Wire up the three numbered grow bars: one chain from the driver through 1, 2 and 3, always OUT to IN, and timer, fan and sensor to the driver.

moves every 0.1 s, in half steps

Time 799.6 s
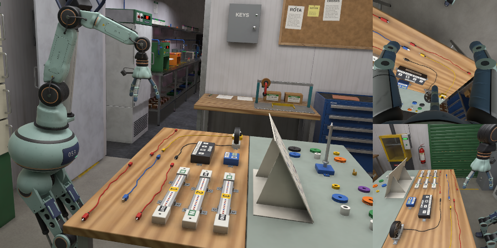C514 R451570664500600500523500597142t500418647i571541647m429541647e368481661

Rt500501500i499500500m501500500
R499506514498500501500t500512500i490494500m510494500
R498516534493500502500
R497528557487500503500t500511499i491495499m509495499
R494536575481502504500t500507499i491495499m509495499
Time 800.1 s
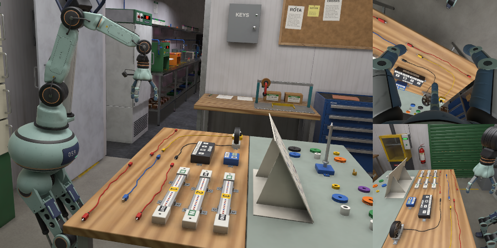C514 R450574672498600493523508597122t500431647i560534647m440534647e370482663

R495542591474502506500t500506500i490495500m510495500
R494548601469502509500t500505500i490494500m510494500
R494552603464502512500t500506500i489494500m511494500
R493552605460504511500t500507500i490494500m510494500
R495552608460504511500t500508500i490494500m510494500
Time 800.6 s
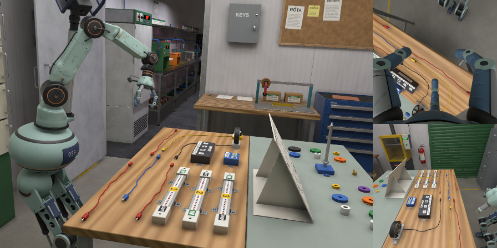C514 R448587699489591460523541588092t500441646i544526647m456526647e388490679

R493552605460502511500t500508500i490494500m510494500
R492554603463502510500t500509500i490494500m510494500
R493552599465502508500t500509500i490494500m510494500
R495548591471502508500t500510500i490494500m510494500
R495542581478502507500t500512500i490494500m511494500
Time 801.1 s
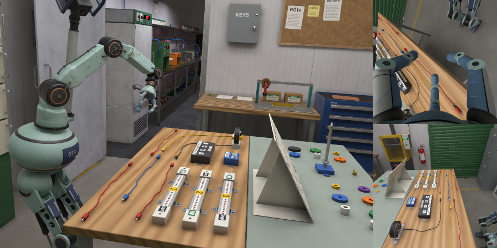C514 R446600725481573434520569570060t500455647i530517647m470517647e403514708

R494534567484502506500t500512500i489494500m511494500
R496526550489500504500t500512500i491495500m509495500
R496518532494500501500t500512500i495497500m505497500
R499508512t500512500i497498500m503498500
R500502502500500500500t500504499i493496498m507496498
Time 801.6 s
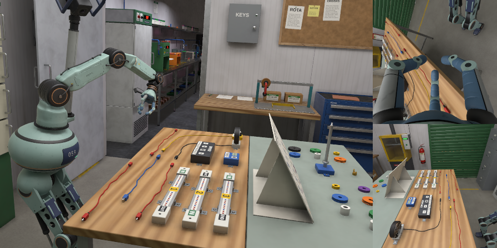C514 R445604735479567429519574564032t500474647i520512647m480512647e406529720

R500500498t500514494i479488489m521488489
Rt500505499i494497498m506496498
Rt500513496i488493493m512493493 B501499500
Rt500496502i507504504m493504504 B505495500
Rt500496503i511506505m489506505 B510490500
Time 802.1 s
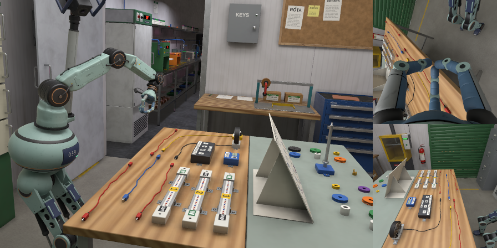C514 R446604734479567429519574564010t500482644i509505642m491505642e406529719

B515484500
B520479500
Rm497502501 B524475500
B528472500
B531470500
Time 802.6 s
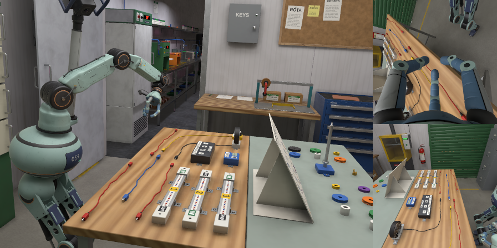C514 R454604720479567429519574564027t500478647i519511647m481511647e415529705

B533467500
B534465500
B535464500
B536463500
B536464500
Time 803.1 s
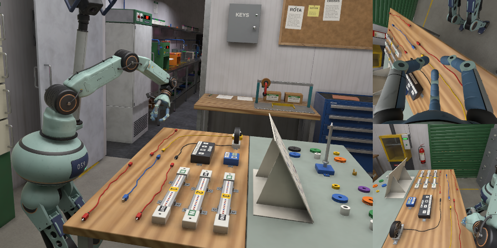C514 R470604694479567429519574564027t500478647i519511647m481511647e429529681

B534466500
B532467501
B529470501
B526473500
B523477500
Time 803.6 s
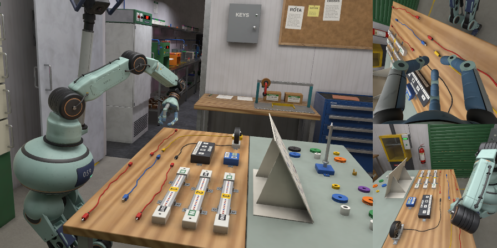C514 R481604676479567429519574564027t500478647i519511647m481511647e441529661

B518481500
B513487500
B508492500
B504496500
hold
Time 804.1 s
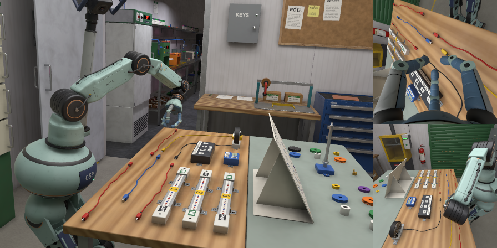C514 R486604668479567429519574564027t500478647i519511647m481511647e446529653

hold
R497518497
R496538491
R495554486502500500500
R495558486
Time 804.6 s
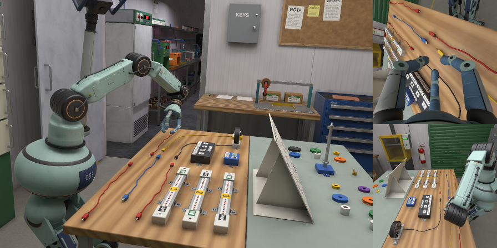C514 R485613666479567429519574565027t500478647i519511647m481511647e447531653

R493558486
R493552488502502499500
R494542490
R498530493
R499518496
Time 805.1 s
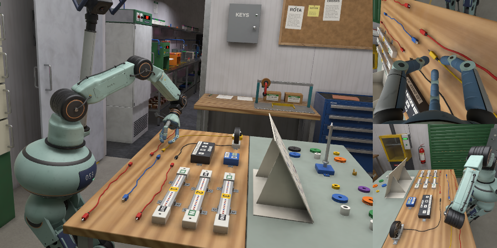C514 R483625663479568430520573565027t500478647i519511647m481511647e449534653

hold
hold
hold
R498508489500498500500
R497516479
R496520472500496502500
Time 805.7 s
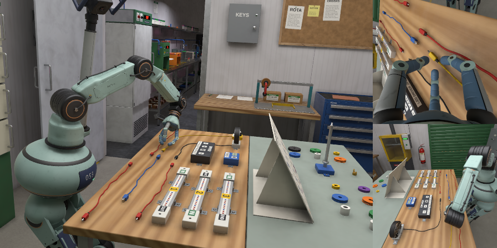C514 R483627661479568430519573565027t500478647i519511647m481511647e449534652

R496522472
R495522476
R494518480
R495514485
R496512489
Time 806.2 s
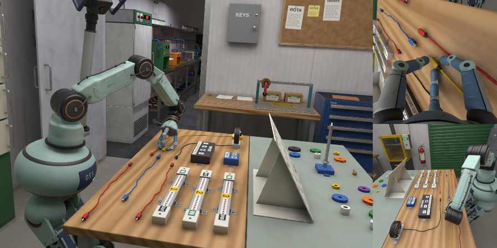C514 R482632655480568429518573566025t500478647i518509646m482508646e450533651

R498510491i501503501m499503501
Rt500506500i497501501m503501501
hold
Rt500506500i496501501m503501501
Rt500506500i496501501m504501501
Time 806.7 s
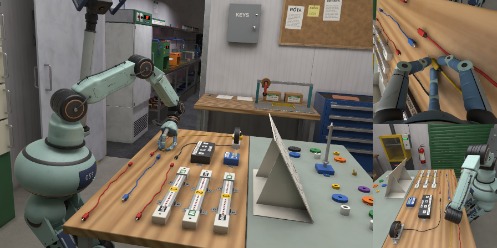C514 R482632654480568430518573566016t500484647i515505646m485505645e450533650

Rt500506500i496501501m504501501
Rt500506500i496501501m504501501
Ri500503501m500504501
Rt500506497i492499497m507499497
Rt500511493i486495492m514495492
Rt500515491i480492488m520492488
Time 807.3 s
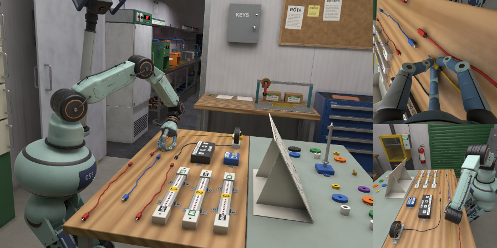C514 R482632654480568429518573565008t500490647i512504646m488504646e450533650

Rm519492489
Rt500513493
Rt500512493i482493489
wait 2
R500478500
R502450500505500497500
R504424501521502491500
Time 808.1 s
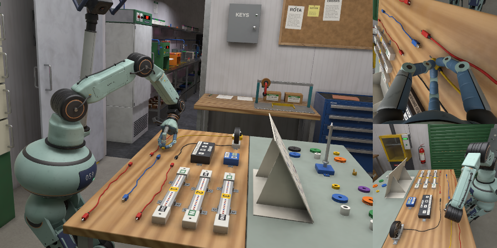C514 R482627654480569430518572566005t500493644i512504645m488504645e449529649

R509410498536504486500t500509495i481492488m519493488
R525410498547506483500
R541426500552506482500
R555448501552506480500
R566466501552506480500
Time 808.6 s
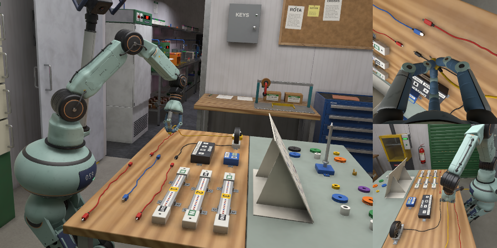C514 R490608655492594467531534589005t500493644i512504645m488504645e439503629

R567480502552506482500
R570488500554506480500t500508496i480493488m520493488
R570496500554506480500
R572500501555506478500
R572500501550506479500
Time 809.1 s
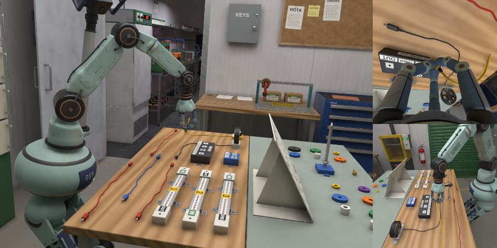C514 R510605657509598516538482591005t500493645i512504645m489504645e439497614

R574502501548506481500
R572502501545506484500
R569504502541506485500
R565512503532504485500
R552524504525502490500
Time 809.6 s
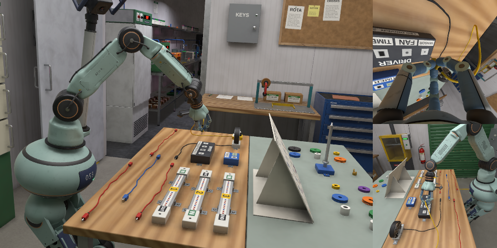C514 R528605658524585548537447576005t500493645i512504645m489504645e446503607

R532534504t500507496i479494487m521494487
R512536503505500497500
R500524502502500499500
Ri480494488m520494488
hold
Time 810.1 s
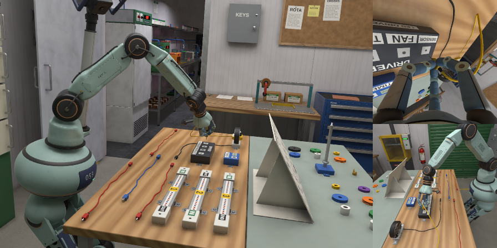C514 R534611659527579555535439571005t500493644i512504645m489504645e451508607

hold
Rt500506497i479494487m521494487
R500502500
R500506500
R500512502
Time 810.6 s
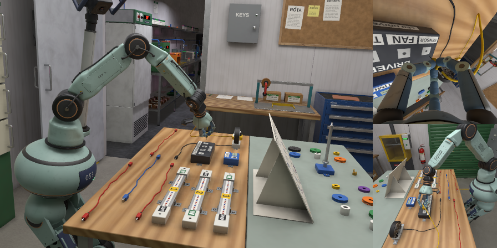C514 R534612659527579555535439571005t500493645i512504645m489504645e452508607

R500516502i479495488m521495488
R500516502498500501500
R500514500
R500510500
R500508498t500505497
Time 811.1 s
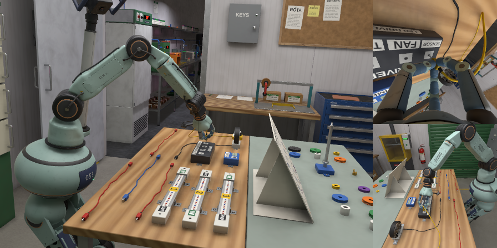C514 R533616659526580554535440571005t500493645i512504645m489504645e453510608

R500508500i478495487m521495487
R500510500
R500508500t500505498
R500506500
hold
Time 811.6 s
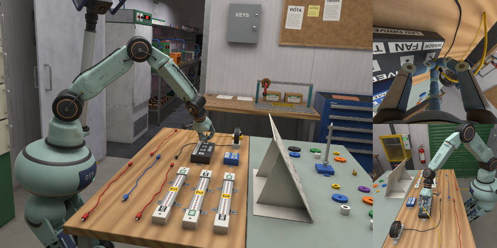C514 R533618659527580554535439571005t500494645i511505645m488505645e454511608

R500502500t500504498
Rm522494487
R500504500t500507497i474492483m526492483
R500520500t500509495i472491480m529490480
R500536500t500510495i471490479m529490479
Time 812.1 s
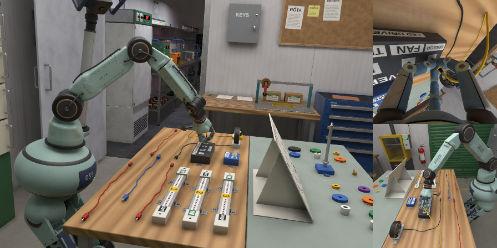C514 R533619659527580554535439571004t500494644i511505645m489505645e455511608

R500530502t500509495m529489478
R501516502t500514490i476487483m524487483
R501510504t500513491
R501504502
R501502502t500512492
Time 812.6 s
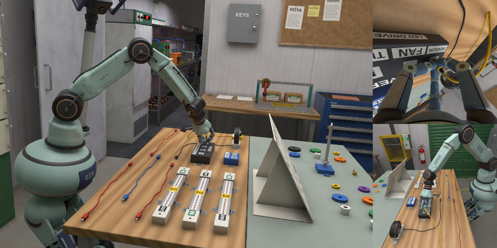C514 R533621658527579555535439571003t500497643i512505645m489506645e455512608

hold
hold
R501500502
R500498502
R500496500
R500498500
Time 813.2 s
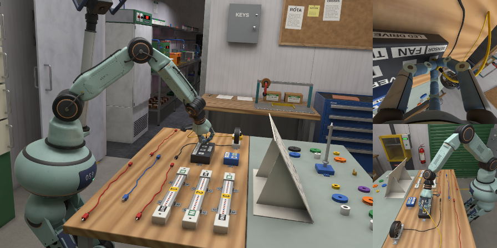C514 R533620659526580554535440571003t500496643i512505645m489505645e455512608

Ri475489483m525489483
hold
Rt500510494i480492488m519491488
R500500500t500503498i493497497m507497497
R500502502t500499500i501500500m499500500
Rt500497500i503501500m497501500
Rt500495500i504502500m496502500
Rt500486502i508506500m492506500
Rt500483503i506505501m493506501
Rt500489502i503504501m497504501
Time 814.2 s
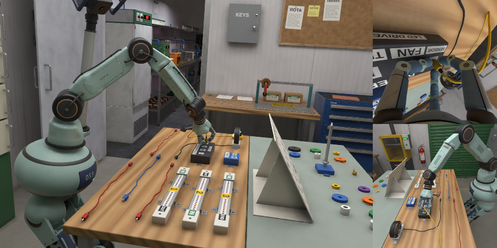C514 R533620659527580554535440571023t500484645i519509646m481510646e455512608

R499496496t500494502m500501501
R492482484t500494502
R486466472t500494502
R482458465493498502500t500498501
R480456464484496506500t500501500
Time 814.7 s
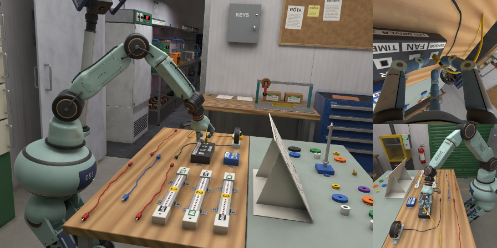C514 R530614654526581553535441573030t500476647i520511647m481511647e451507605

R478462472475496510500
R476472482466496512500
R471478491459496515500
R466486498457494518500
R463490499452494519500
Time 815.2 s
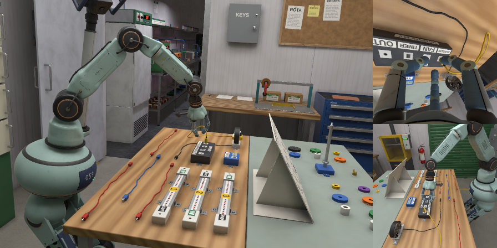C514 R522607648513596526537471588028t500478646i519511647m481511647e445501609

R463494499448494518500
R463498501446494518500
R461502501446494520500
R461506501446494520500
R463514501446494520500
